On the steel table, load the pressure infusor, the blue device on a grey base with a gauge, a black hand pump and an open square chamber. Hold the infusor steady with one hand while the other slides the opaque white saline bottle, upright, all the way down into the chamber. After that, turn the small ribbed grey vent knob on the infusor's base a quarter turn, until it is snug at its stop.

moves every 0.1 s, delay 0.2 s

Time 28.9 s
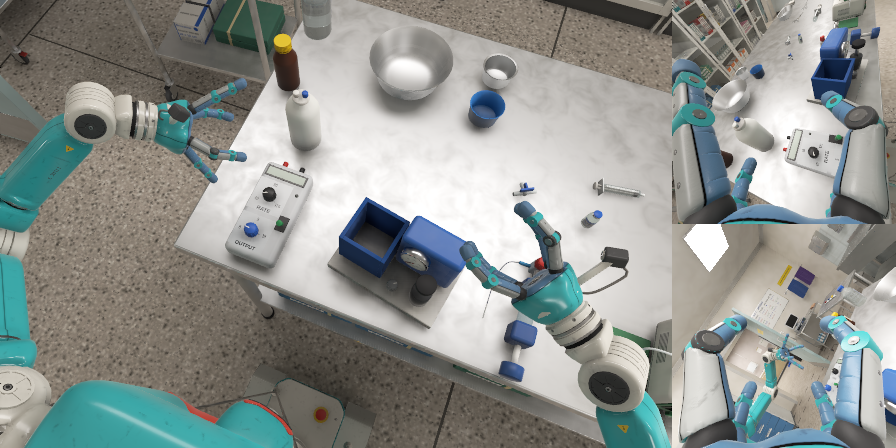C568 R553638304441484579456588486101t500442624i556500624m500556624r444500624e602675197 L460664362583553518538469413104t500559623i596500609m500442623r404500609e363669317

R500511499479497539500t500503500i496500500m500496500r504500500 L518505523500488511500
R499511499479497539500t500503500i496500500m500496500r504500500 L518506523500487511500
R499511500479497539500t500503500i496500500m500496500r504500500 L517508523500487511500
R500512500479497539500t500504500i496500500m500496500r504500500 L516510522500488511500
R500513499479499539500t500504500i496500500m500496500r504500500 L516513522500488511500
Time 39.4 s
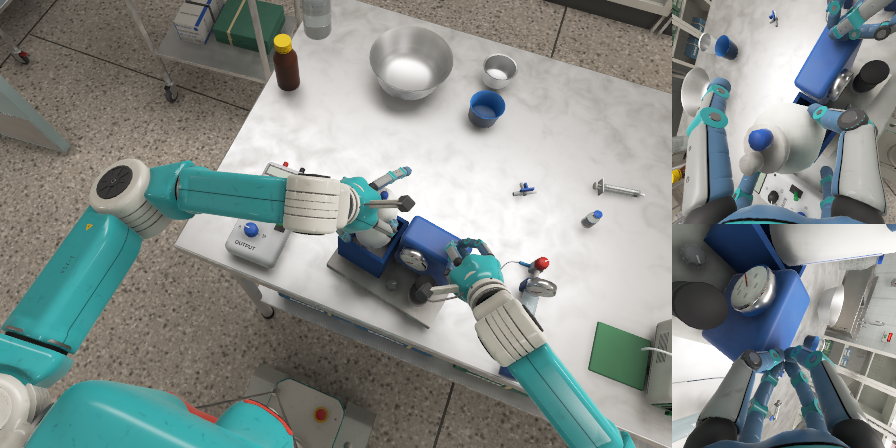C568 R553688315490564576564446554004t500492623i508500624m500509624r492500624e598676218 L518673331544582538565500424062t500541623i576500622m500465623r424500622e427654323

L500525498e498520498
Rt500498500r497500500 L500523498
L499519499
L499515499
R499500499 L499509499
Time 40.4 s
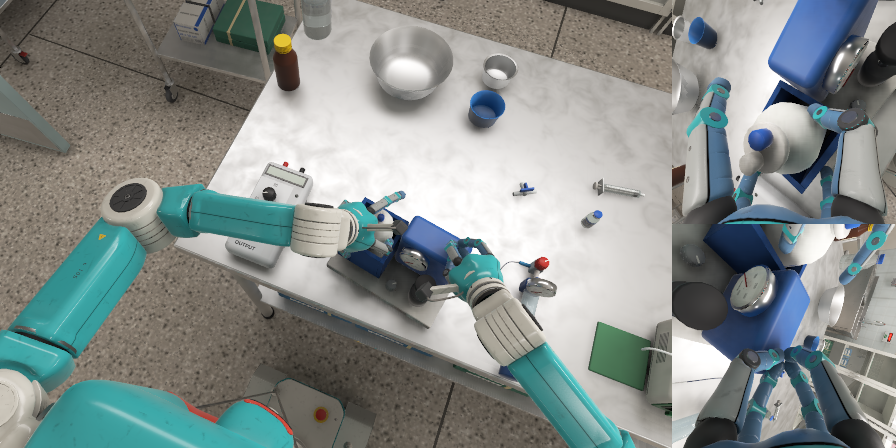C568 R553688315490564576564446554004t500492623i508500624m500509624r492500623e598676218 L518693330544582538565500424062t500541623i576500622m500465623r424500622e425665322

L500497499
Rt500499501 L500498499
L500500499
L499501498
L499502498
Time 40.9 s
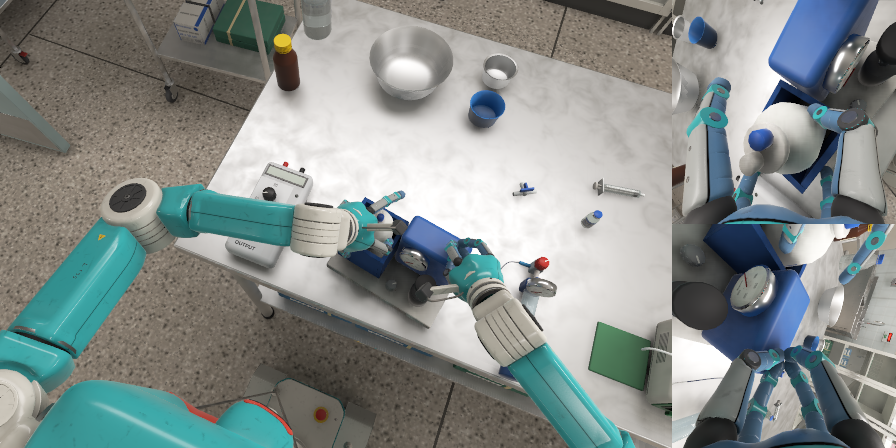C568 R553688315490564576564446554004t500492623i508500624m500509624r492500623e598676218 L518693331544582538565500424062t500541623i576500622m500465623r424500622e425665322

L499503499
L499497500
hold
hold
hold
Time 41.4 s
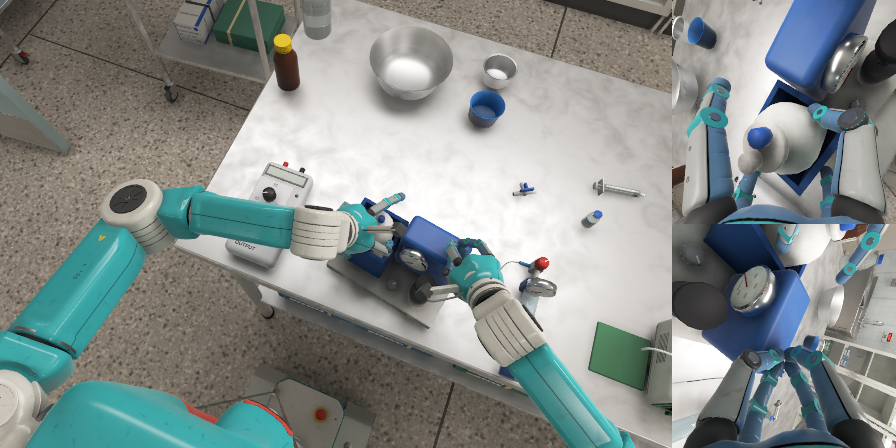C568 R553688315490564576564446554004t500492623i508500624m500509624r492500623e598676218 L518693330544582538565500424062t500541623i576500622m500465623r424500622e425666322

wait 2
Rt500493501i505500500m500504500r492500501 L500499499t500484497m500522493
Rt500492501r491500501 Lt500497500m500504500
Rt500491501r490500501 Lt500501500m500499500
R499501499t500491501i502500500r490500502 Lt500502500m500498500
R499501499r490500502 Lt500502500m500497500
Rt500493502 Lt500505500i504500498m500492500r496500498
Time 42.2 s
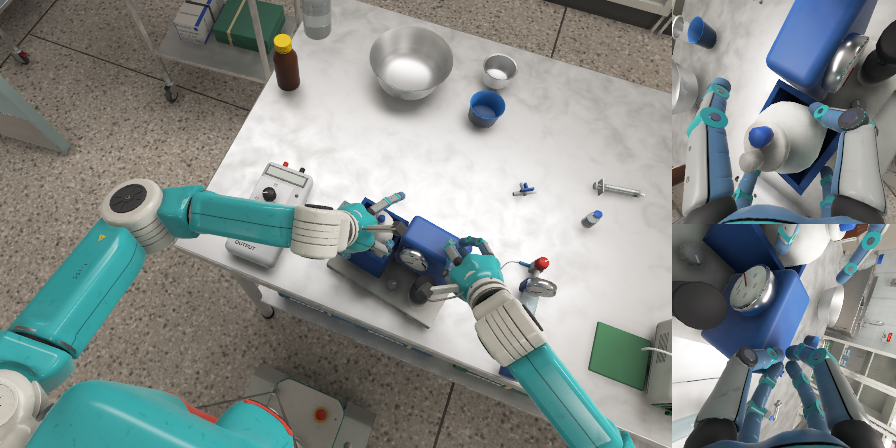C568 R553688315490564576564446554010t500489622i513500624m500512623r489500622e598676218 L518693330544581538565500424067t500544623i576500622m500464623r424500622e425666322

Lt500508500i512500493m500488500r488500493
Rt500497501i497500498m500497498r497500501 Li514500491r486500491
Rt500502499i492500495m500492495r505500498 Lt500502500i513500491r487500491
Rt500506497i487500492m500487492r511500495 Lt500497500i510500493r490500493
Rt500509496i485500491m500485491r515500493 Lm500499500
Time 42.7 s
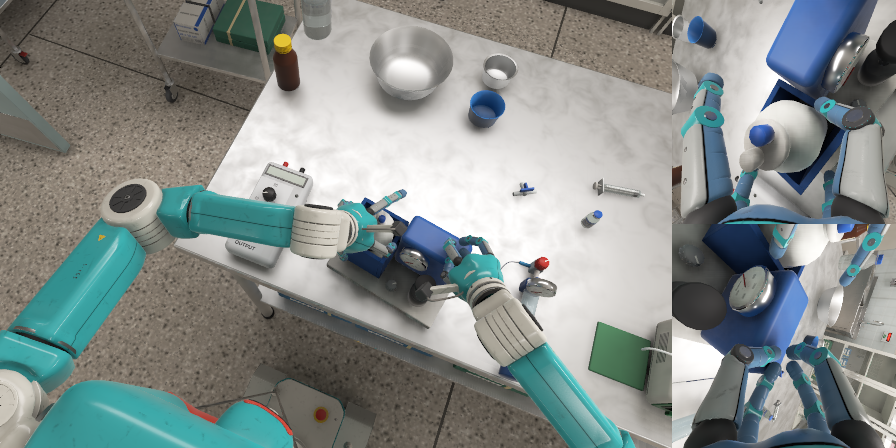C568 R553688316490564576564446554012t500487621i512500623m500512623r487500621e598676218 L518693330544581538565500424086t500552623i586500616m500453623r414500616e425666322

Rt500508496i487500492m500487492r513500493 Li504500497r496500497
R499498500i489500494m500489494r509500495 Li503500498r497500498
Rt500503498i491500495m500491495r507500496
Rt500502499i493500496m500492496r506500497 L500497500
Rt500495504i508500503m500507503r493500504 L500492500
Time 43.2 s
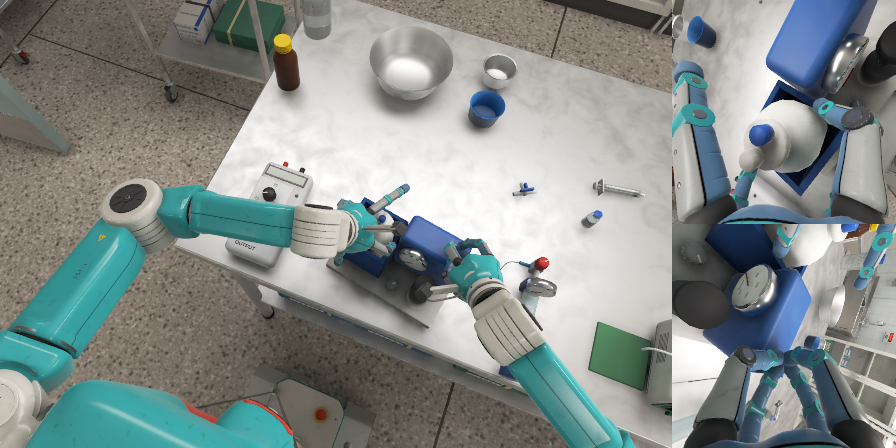C568 R553688315490565576564446555001t500492619i506500620m500507620r493500619e598676218 L518693330544582538565500424084t500549623i596500609m500451623r404500609e425666322

L499486499
Rr493500504 L498479498
R499497497t500497502r494500503 L496474496
R499493494t500496502i501500501 L492468493
R493491491500502500500r495500502 L486466492
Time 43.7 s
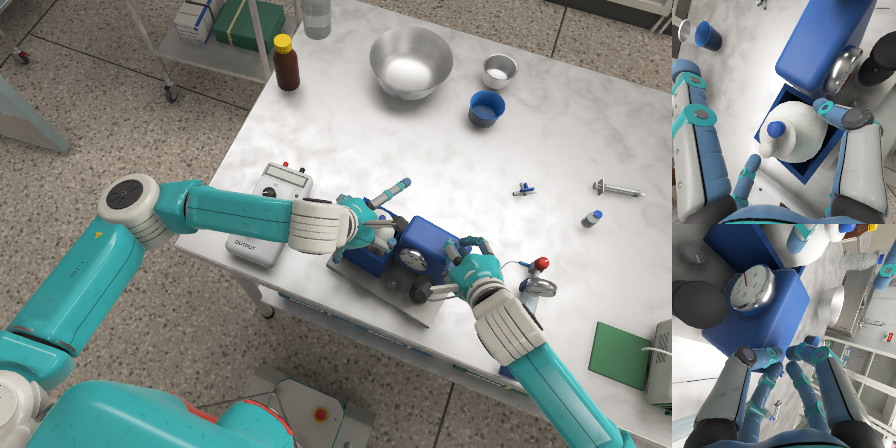C568 R553688315490564576564446554011t500488623i513500622m500513623r489500623e598676218 L517685330544582538565500424084t500549623i596500609m500451623r404500609e425661323

R478494488501505500500t500499500r498500500 L477465492
R464501487501508500500r501500499 L468469493
R458506488501510500500t500501499r502500499 L460472495
R456509488502511500500 L459477497e470494507
R456512487502511500500 L467482498e475497505
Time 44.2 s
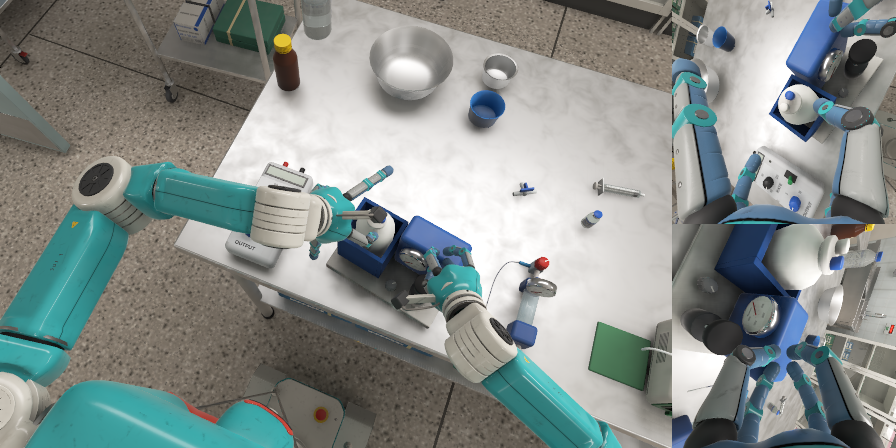C568 R541687310498564577569445547014t500486623i513500623m500513623r485500623e594680226 L504669326544581538565500424084t500549623i596500609m500451623r404500609e416653327

R460515488502512499500 L478488498e486498502
R467518489504513499500 L490494498500500501500
R474521489505514499500 L497498499
R483524490506514498500
R490524492507514497500
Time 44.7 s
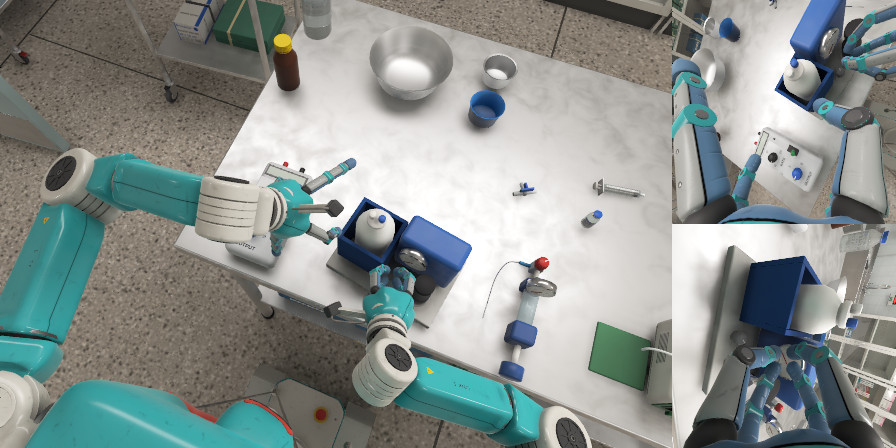C568 R522696303517559579577442526013t500487623i513500623m500513623r486500623e577692240 L493664326544582538565500424084t500549623i596500609m500451623r404500609e409652328

R495525494507514497500e482517500
R499525494507513497500e486514497
R503525495508513497500e487517492
R505523496508512497500e487520487
R505519497506509498500e489518487
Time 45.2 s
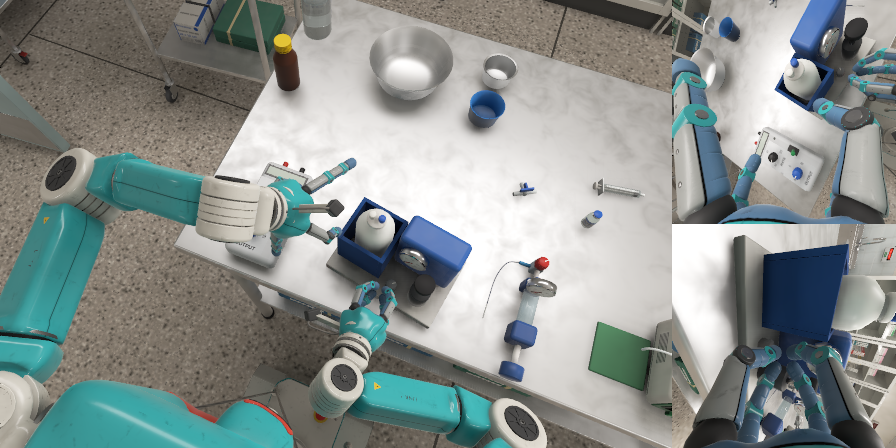C568 R520710300540547579577437498013t500487623i513500623m500513623r486500623e567702239 L494664326544582538565500424084t500549623i596500609m500451623r404500609e409652328

R504513497504506498500e492513489
R502505498502503499500
hold
hold
Rt500489500i495500500m500494500r494500499
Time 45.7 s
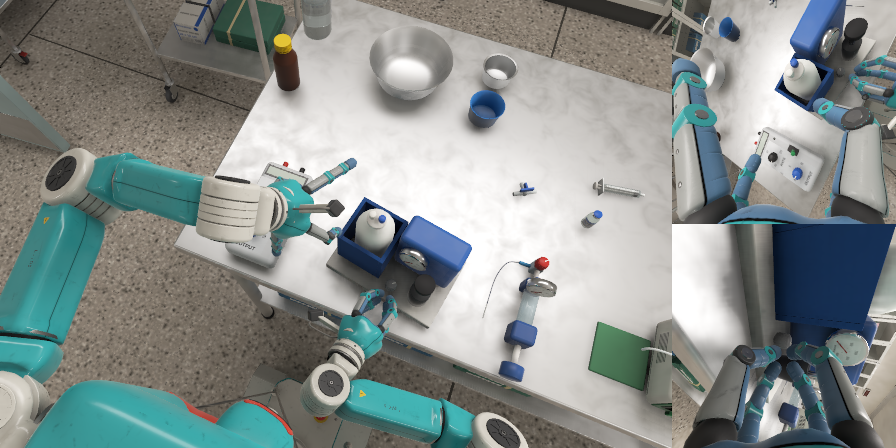C568 R522716299549541577575435486013t500487623i513500623m500513623r486500623e564708235 L494664326544582538565500424084t500549623i596500609m500451623r404500609e409652328

hold
Rt500488500m500495500
Rm500498500r492500501
Rr492500501
Rr493500501
hold
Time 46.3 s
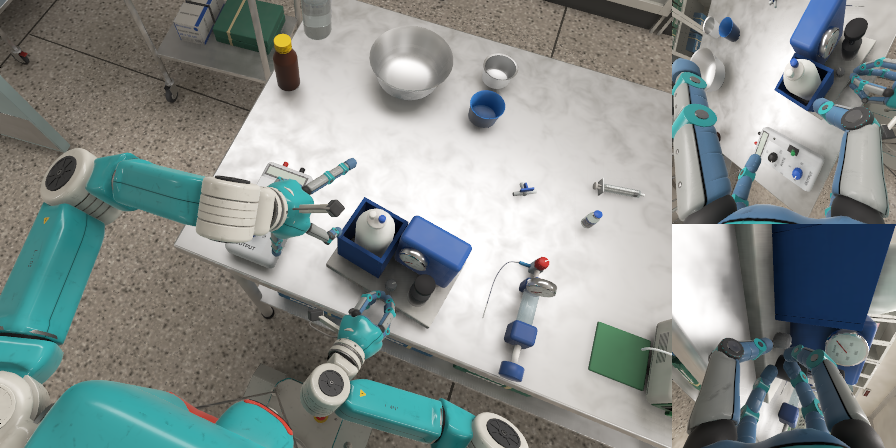C568 R522716299549541577575435487022t500474623i509500623m500509623r478500623e564708235 L494664326544582538565500424084t500549623i596500609m500451623r404500609e409652328

hold
hold
R501498503
R503498507e498504497
R504498511500501500500e495508494
R505499511499502500500e492509493
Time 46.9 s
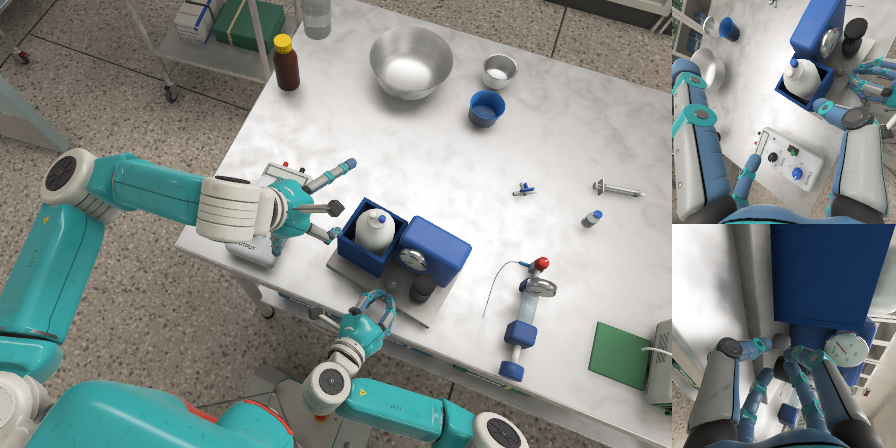C568 R523716301549541577575435486022t500473623i509500623m500509623r474500623e563708235 L494664326544582538565500424084t500549623i596500609m500451623r404500609e409652328

R505498511500503500500e491507496
R505499509500505500500e490507499
R505500508500507500500e485509499
R504499507500509500500e480510499
R502499505500509500500e480508500
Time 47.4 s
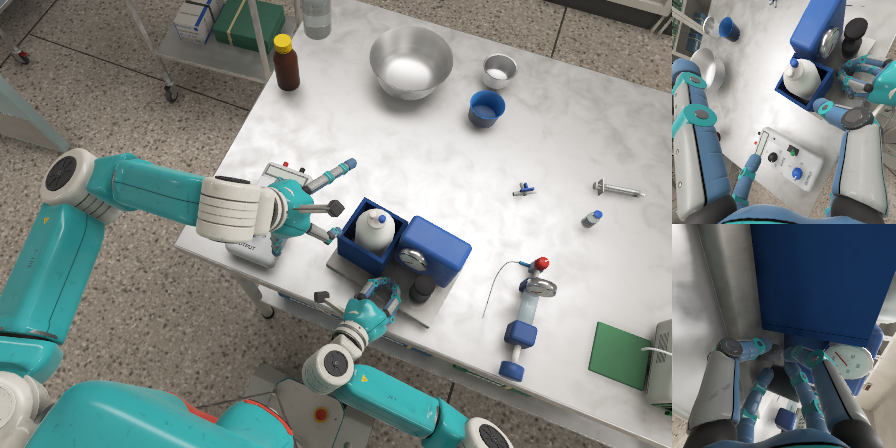C568 R526716307555541573574436481022t500473623i509500623m500509623r474500623e558712233 L494664326544582538565500424084t500549623i596500609m500451623r404500609e409652328

R501499502500508500500e482506501
R500499500500505500500
hold
hold
R500499500501500499500t500504500i502500500m500502500r505500500e498502497
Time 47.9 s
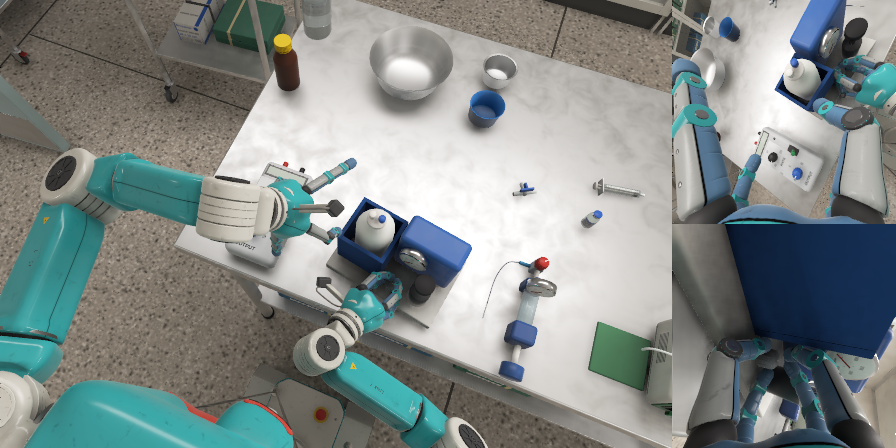C568 R527716308562541566571436473022t500473623i509500623m500509623r474500623e550715233 L494664326544582538565500424084t500549623i596500609m500451623r404500609e409652328

Rt500512500r512500500e497504495
Rr512500500
Rt500512500r512500500
Rt500508495i486500492m500486492r514500492
Rt500518488i472500481m500473481r528500481
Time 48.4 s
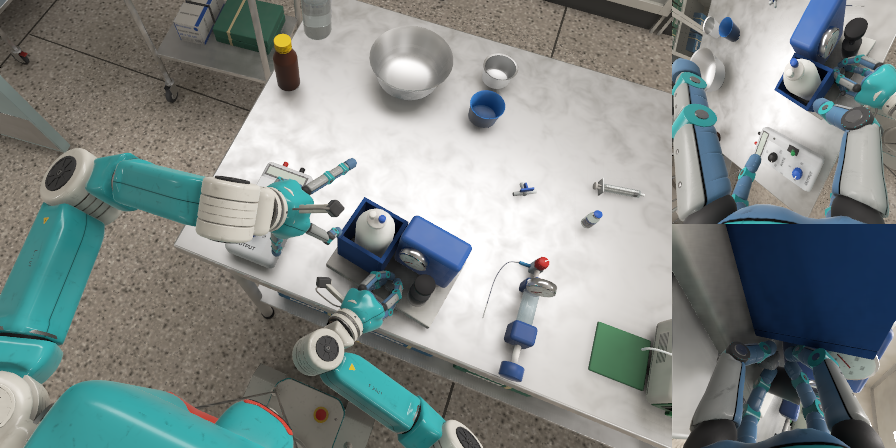C568 R527716308563540567571435472017t500480625i511500623m500510623r479500625e549716232 L494664326544582538565500424084t500549623i596500609m500451623r404500609e409652328

R500498500t500524481i466500471m500467471r536500470
Rt500524483i470500473m500470473r534500473
Rt500519489i475500480m500476481r528500481
R499497499501498500500t500515493i479500485m500480486r524500485
R499497499501494500500t500518490i475500480m500477482r528500481e504504491
R500497498500490500500t500521487i472500476m500474477r531500477
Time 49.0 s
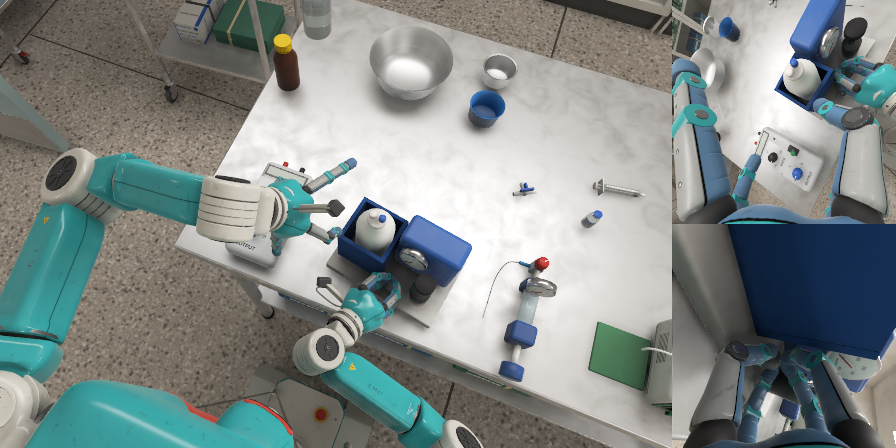C568 R527716309563540567571435473009t500482622i505500621m500504620r482500623e550716232 L494664326544582538565500424084t500549623i596500609m500451623r404500609e409652328

R501497498500486500500t500516491i478500483m500480484r525500484
R501497499500484500500t500511494i484500489m500486490r518500489
R501497499500483500500t500510495
R501497499500482500500
R501497499501482500500
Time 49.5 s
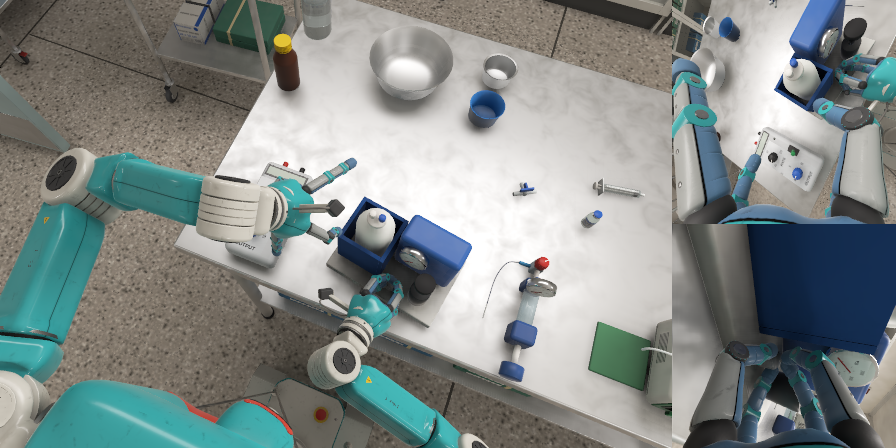C568 R527716309546541579576435489009t500482622i506500621m500504620r481500623e559716224 L494664326544582538565500424084t500549623i596500609m500451623r404500609e409652328

R501497499501483500500e530487487
R500497499500485500500
R500497499500487500500
R500497499500492500500
hold
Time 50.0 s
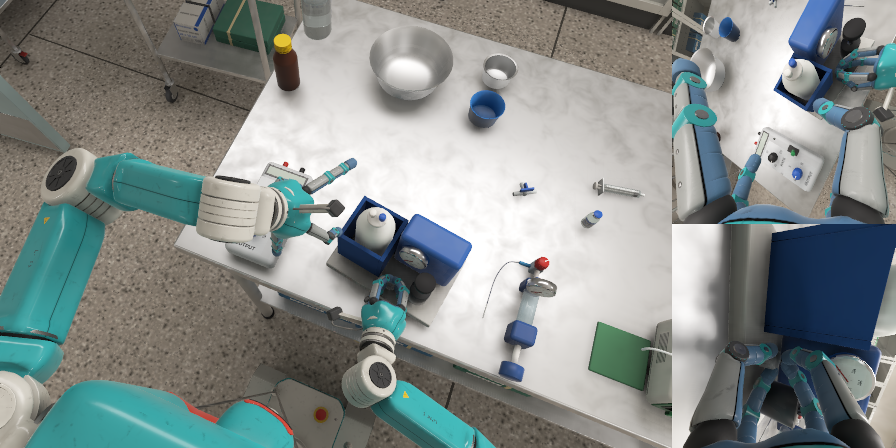C568 R527716309520541589575436512010t500482622i506500621m500505620r481500622e573710218 L494664326544582538565500424084t500549623i596500609m500451623r404500609e409652328

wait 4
R499497499
hold
hold
Rt500492500i503500502m500504503r492500499
Rt500487500
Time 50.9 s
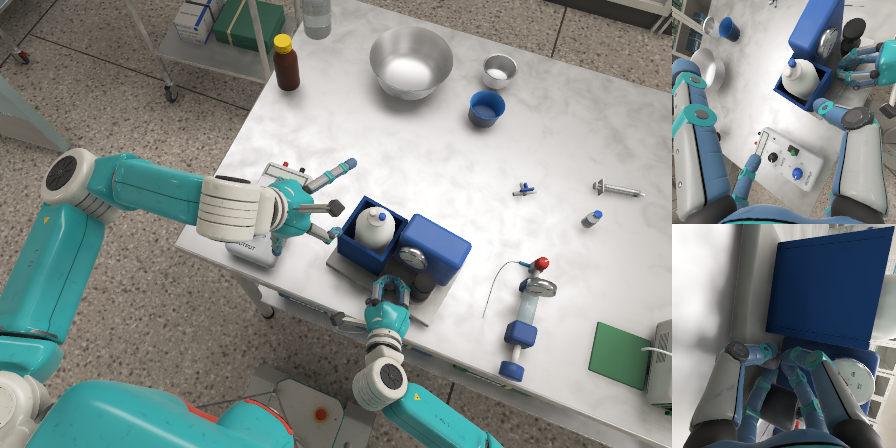C568 R527716309516541590575436516010t500482622i506500621m500505620r481500622e574710217 L494664326544582538565500424084t500549623i596500609m500451623r404500609e409652328

R500497499t500484499r493500498
Rt500493500r491500500
Rt500502501r496500501
Rt500506502r499500502
Rr502500503
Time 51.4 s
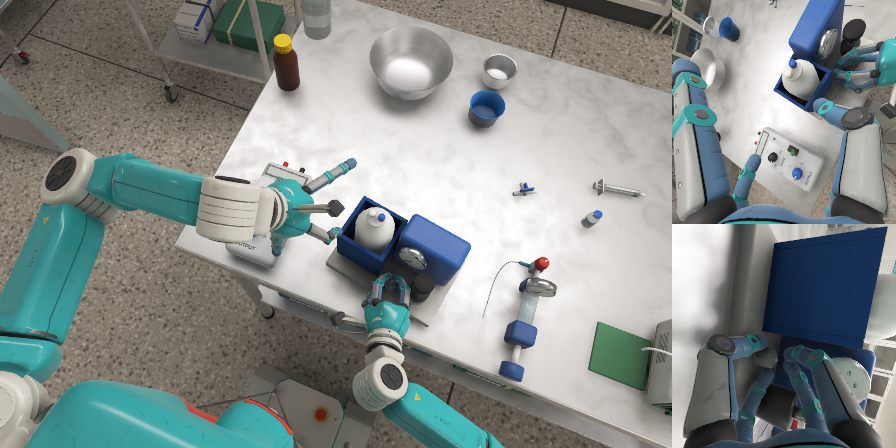C568 R527715309516540590575436516026t500469622i509500623m500508623r472500621e574709217 L494664326544582538565500424084t500549623i596500609m500451623r404500609e409652328

Rr505500502
Rt500501500r502500501
hold
Rr499500500
hold
hold
Rr499500499
R499499499
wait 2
R500499500
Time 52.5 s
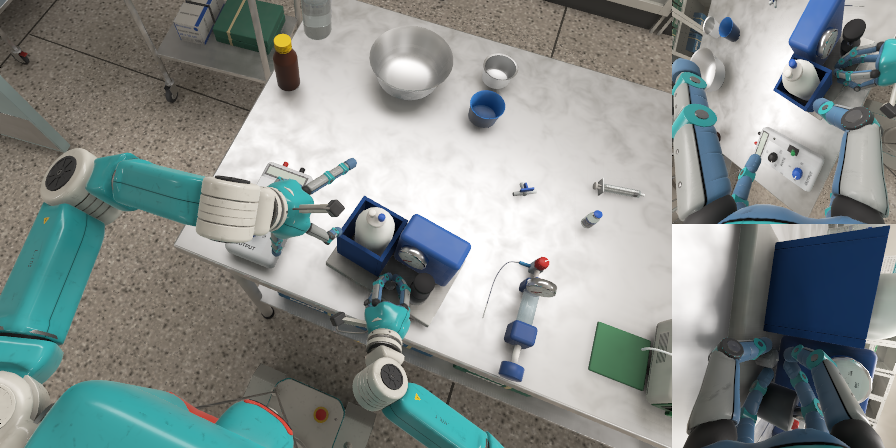C568 R527716309516541590575436516022t500474623i509500623m500508623r473500623e574710217 L494664326544582538565500424084t500549623i596500609m500451623r404500609e409652328

hold
R500499499
R499499500500503500500
R499500502500508499500
R499500503500513499500
R498499502500516500500e475511515
R498499500500517500500
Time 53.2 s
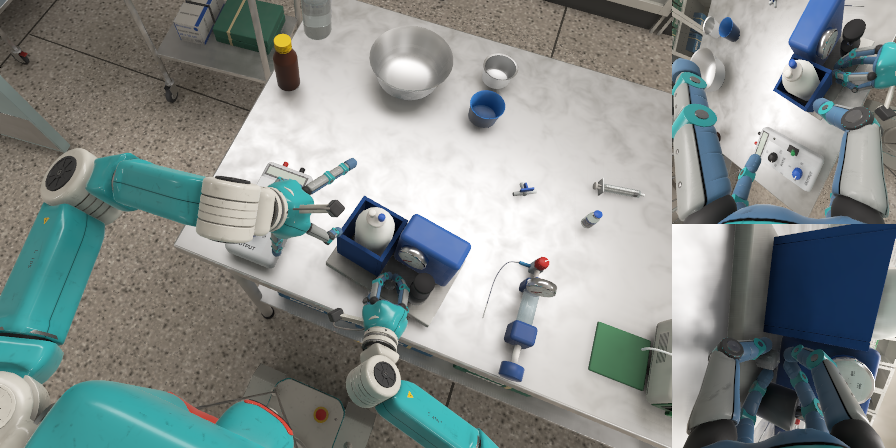C568 R527716310526540588576435508022t500474623i509500623m500509623r473500623e569713220 L494664326544582538565500424084t500549623i596500609m500451623r404500609e409652328

R499499500500517500500
R499499500500517500500
R498498500500517500500r500500501
R498498499501517500500
R499499499501515500500e471506507
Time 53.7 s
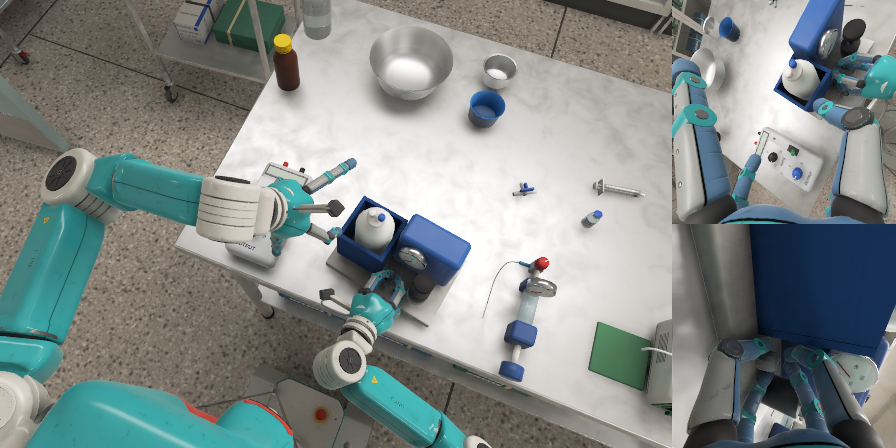C568 R527716310552541575574435484022t500474623i509500623m500509623r473500623e554717228 L494664326544582538565500424084t500549623i596500609m500451623r404500609e409652328

R499499499500510500500
R499499499500505500500
Rr500500499
hold
hold
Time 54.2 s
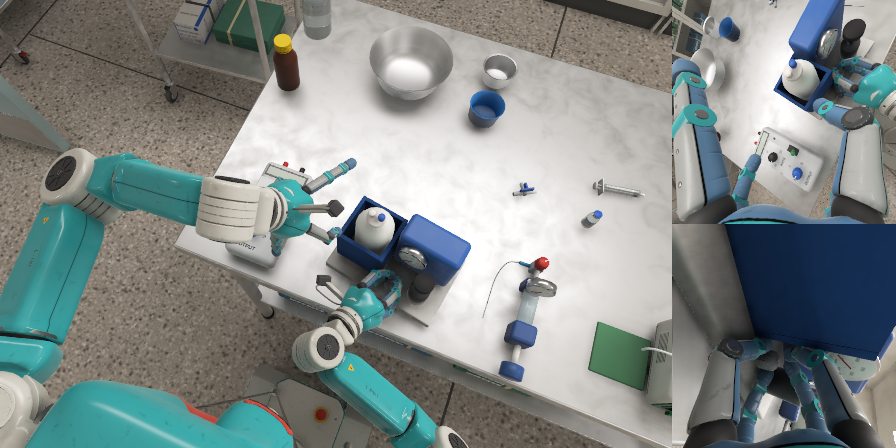C568 R527716310563540566571435472022t500474623i509500623m500509623r474500623e546719230 L494664326544582538565500424084t500549623i596500609m500451623r404500609e409652328

R500498499t500508500i502500500m500502500r509500500e495504495
Rt500512500r511500501e493505493
Rt500512500r511500500
R500498499500500500500t500508498i492500496m500492496r507500497
Rt500515490i476500484m500476484r524500485
Rt500524482i466500471m500466470r535500472
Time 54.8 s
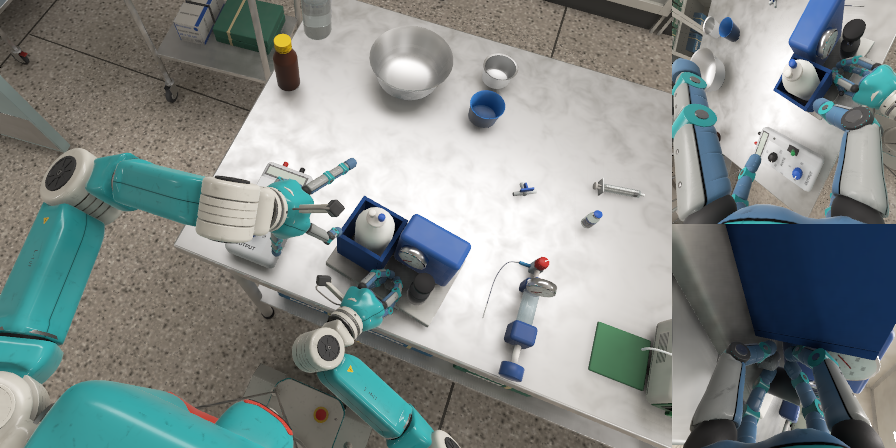C568 R526716309563540567571435472016t500480625i511500623m500510623r479500625e544720228 L494664326544582538565500424084t500549623i596500609m500451623r404500609e409652328

R500498499500500500500m500469472
Rt500525482i467500469m500469469r535500472
Rt500525483i467500468m500469469r535500472
R500497499500499500500t500525483r536500472
R500497499500495500500e502504492
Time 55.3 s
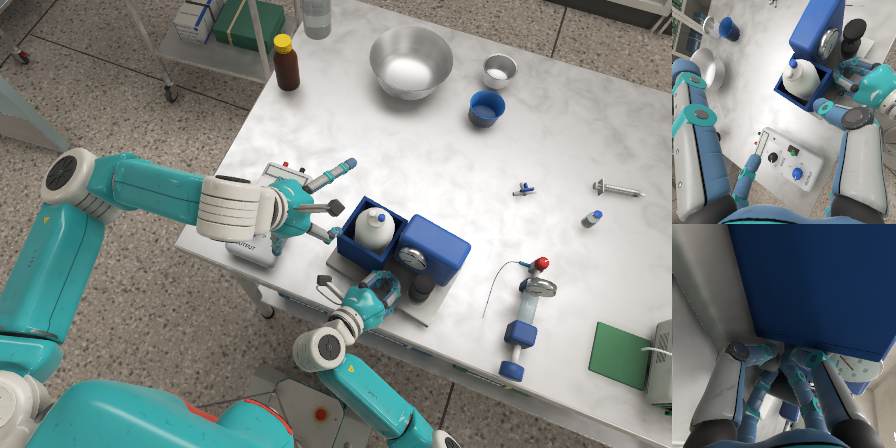C568 R527717310563541566571435473008t500482622i506500621m500503620r481500622e544720228 L494664326544582538565500424084t500549623i596500609m500451623r404500609e409652328

R500497499500490500500i466500467
R500497499500485500500
R500497499501483500500
R500497498501483500500
R500497499500483500500
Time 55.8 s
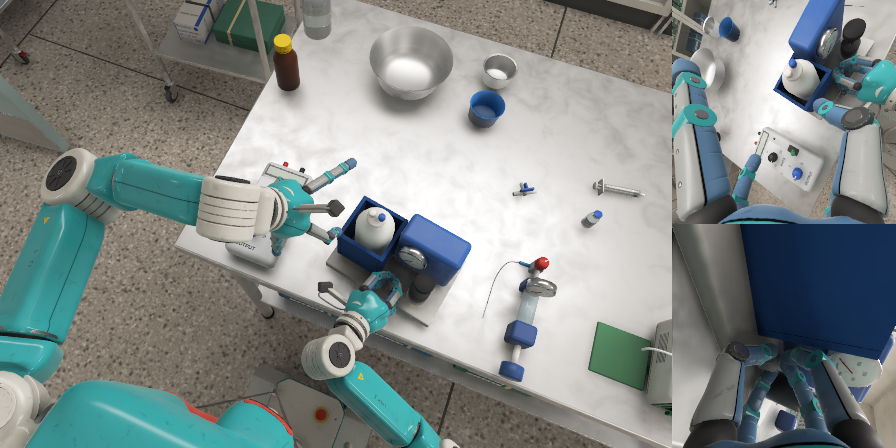C568 R527717310550541576575435485007t500482622i506500621m500503620r481500622e551721222 L494664326544582538565500424084t500549623i596500609m500451623r404500609e409652328

R501497499500483500500e530491488
R501497499500483500500
R500497498500484500500
R500497498500487500500
R500497499500492500500
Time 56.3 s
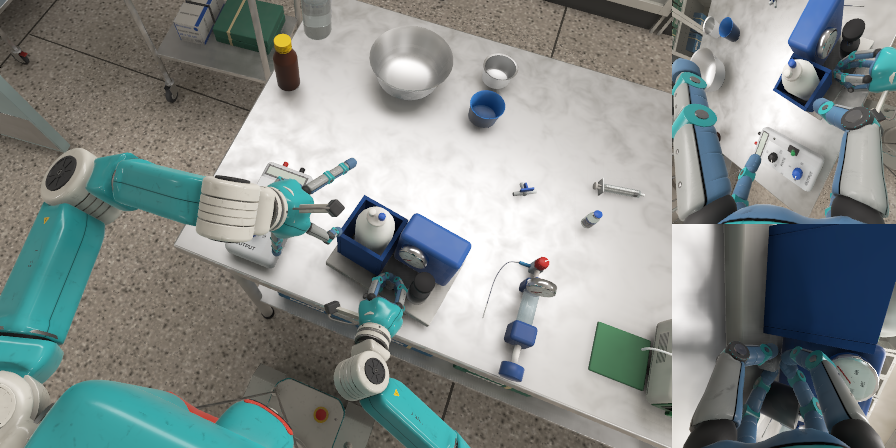C568 R527717310525541588576435509007t500482622i506500621m500503620r481500622e565717215 L494664326544582538565500424084t500549623i596500609m500451623r404500609e409652328

R500497499
R499497499
hold
hold
hold
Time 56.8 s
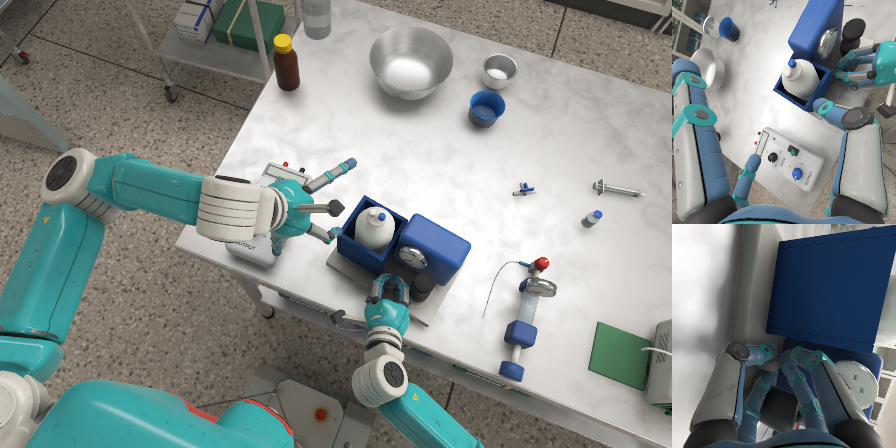C568 R527717310516541590575436516007t500482622i506500621m500503620r481500622e568715214 L494664326544582538565500424084t500549623i596500609m500451623r404500609e409652328

hold
R499496499
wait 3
Rt500496498i499500500m500501501r506500495
Rt500485499i503500503m500505504r493500499
Rt500487498m500505503
Rt500485498r492500498
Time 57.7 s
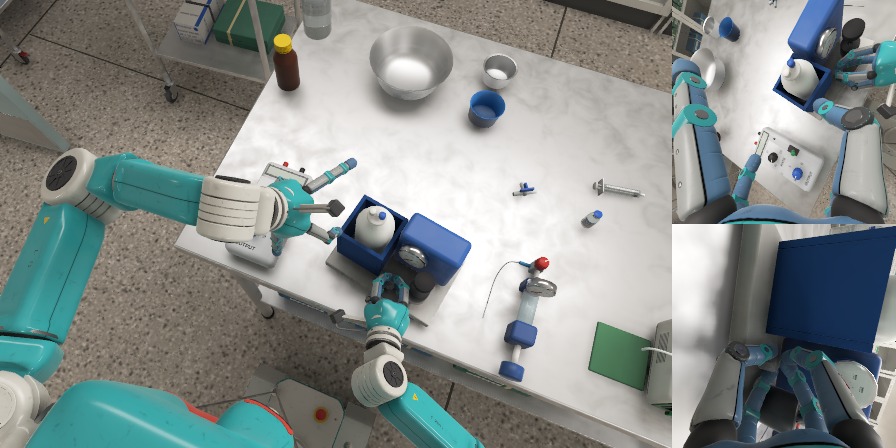C568 R526716310516541590575436516012t500479621i507500622m500504621r481500621e568715214 L494664326544582538565500424084t500549623i596500609m500451623r404500609e409652328

Rt500499501r490500500
Rt500504502i499500499r496500502
Rt500508503r498500503
Rt500506501r503500502
Rr504500502
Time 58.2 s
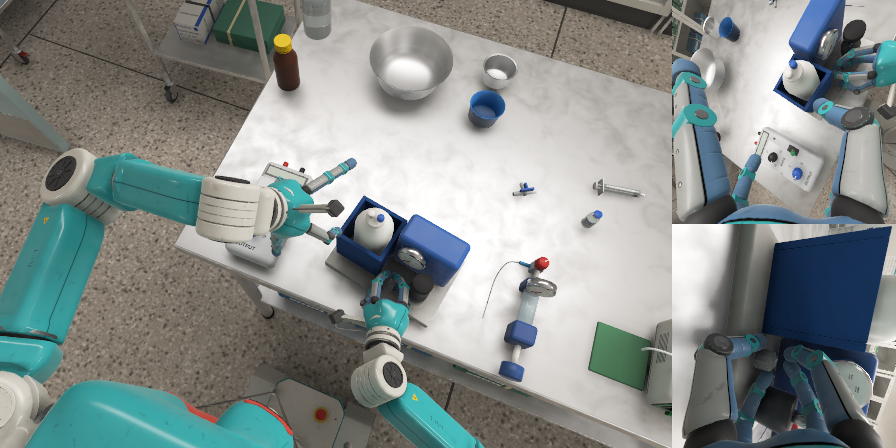C568 R526716310516541590575436516025t500470621i509500624m500508623r473500621e568715214 L493664326544582538565500424084t500549623i596500609m500451623r404500609e409652328

Rt500502500r504500502
Rr502500502
Rr499500501
Rt500499501r497500500
Rr497500499
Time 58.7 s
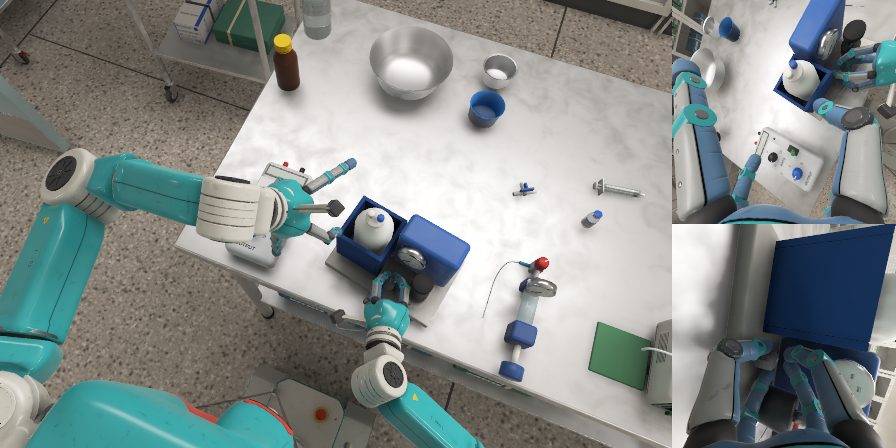C568 R526716310516541590575436516022t500474623i509500623m500509623r475500623e568715214 L494664326544582538565500424084t500549623i596500609m500451623r404500609e409652328

R500499499
R500500499r498500499
Rr497500499
Rr495500500
Rr494500501
Rr493500502
R500499500501503500500r493500503
R499499499501509499500r493500503
R498499499500514499500r496500502e477510510
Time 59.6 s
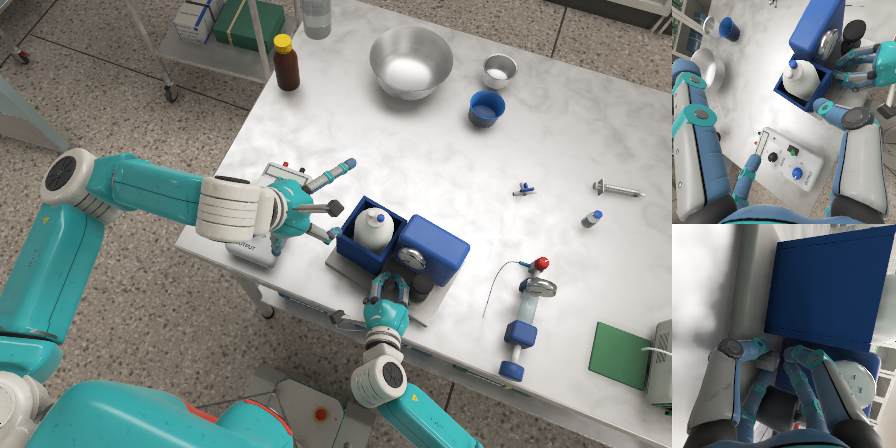C568 R526716310516541590575436516022t500473623i509500623m500509623r473500623e567716214 L494664326544582538565500424084t500549623i596500609m500451623r404500609e409652328

R497500499500516500500r499500501
R498500500500517500500r504500499
R498500499500518500500r507500497
R498499500500518500500r506500497e472505515
R498498500501517501500r504500497
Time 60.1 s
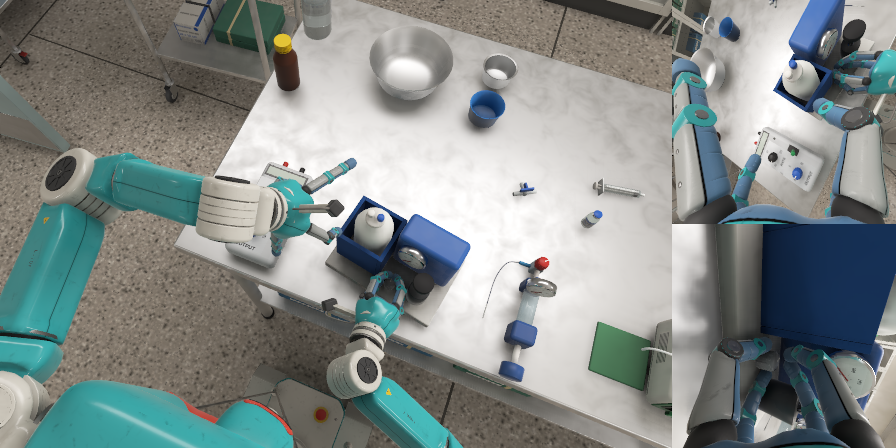C568 R526716310540541582576435495022t500473623i509500623m500509623r472500624e553721220 L494664326544582538565500424084t500549623i596500609m500451623r404500609e409652328

R499498500501516500500r500500499
R498498500500515500500r498500501
R499498499500511500500r497500502e480501506
hold
hold
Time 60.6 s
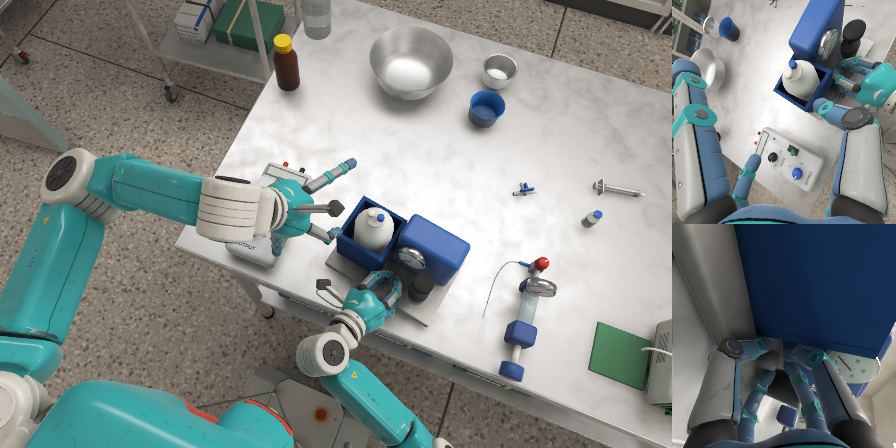C568 R526716310562540567571435473022t500473623i509500623m500509623r476500622e540721226 L494664326544582538565500424084t500549623i596500609m500451623r404500609e409652328

Rr499500500
R499499500
Rt500509500i502500500m500502500r509500500
R498499500t500512500r512500500e494503497
Rt500513500r512500500e493503496
Rt500508497i492500496m500492496r509500496
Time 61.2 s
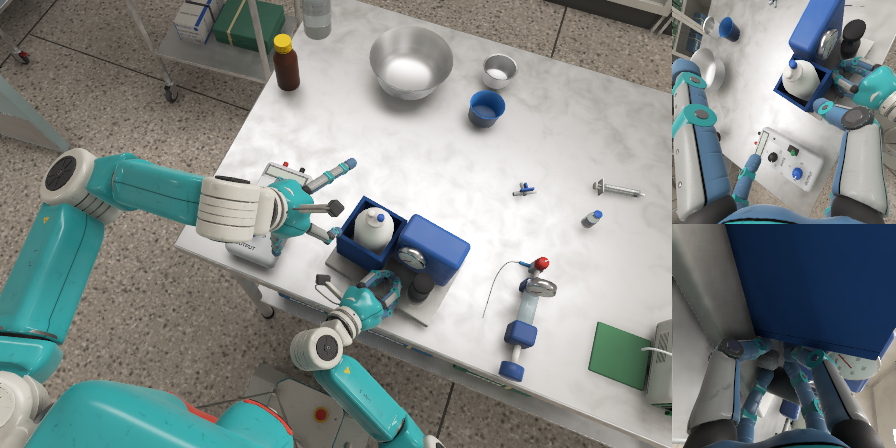C568 R526716309564540566571435471019t500477623i510500623m500509623r476500624e538722226 L494664326544582538565500424084t500549623i596500609m500451623r404500609e409652328

Rt500515490i476500484m500476484r524500485
Rt500521485i469500476m500469475r533500476
Rt500518488i475500481m500475481r529500481
Rt500511494i484500490m500484490r519500490
hold
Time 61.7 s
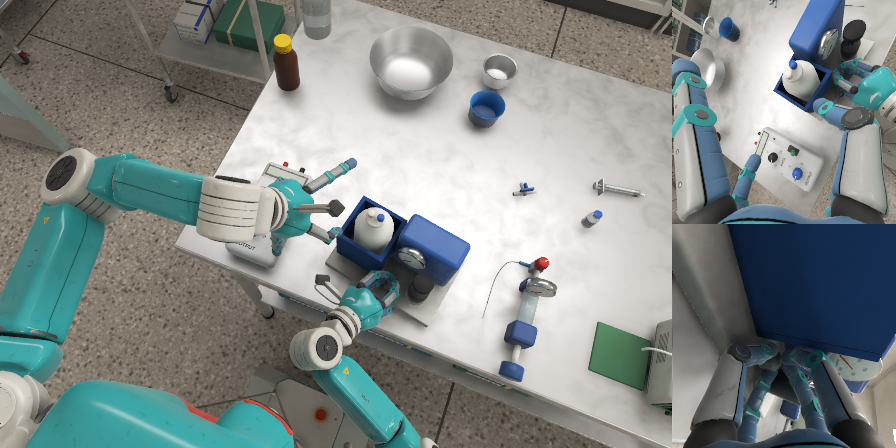C568 R526717310564541566571435472008t500482622i505500621m500504620r481500623e538722225 L494664326544582538565500424084t500549623i596500609m500451623r404500609e409652328

Ri483500489
R499497500500499501500m500484489
R500497500500498501500
R500498499500497500500
R500498499500497499500e501503494
R499498499500497500500e499503494
R499497499500497500500e500502495
